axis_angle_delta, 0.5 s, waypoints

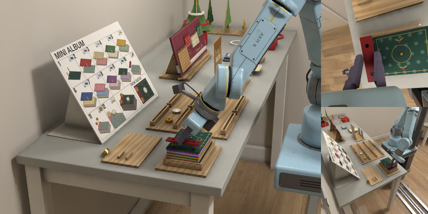R 403 365 82, 58 4 -82, -1 -100 -6, 22. Camera 22 1585 683, 32 -87 -38, -94 -34 -2

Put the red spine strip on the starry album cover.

position: 0.0 -0.1 -1.7; rotation: 0.87 -0.14 0.47 0.2; gripper: 0.0
